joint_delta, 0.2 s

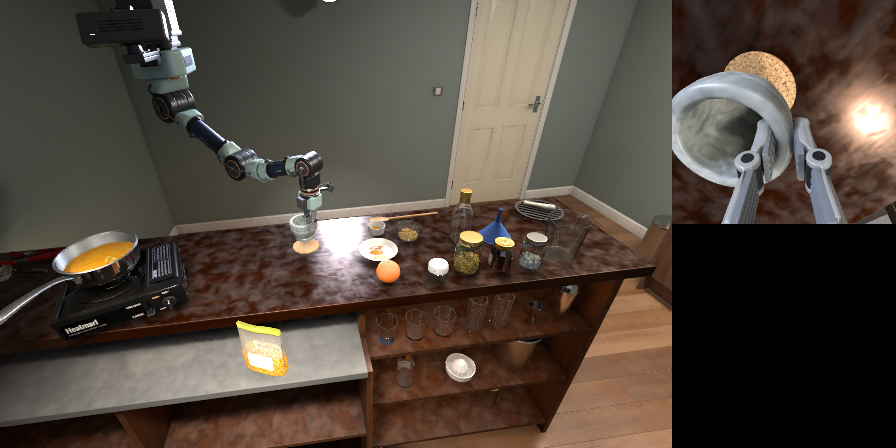R joints -52 52 54 0 -110 -77, 356 464 1161, -5 -6 -100, 77 63 -8, 15. Torso joints 577. Base. Camera 1388 464 1786, -85 7 -52, 12 99 -5

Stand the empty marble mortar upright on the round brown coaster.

R502510485510500495485 B500500500
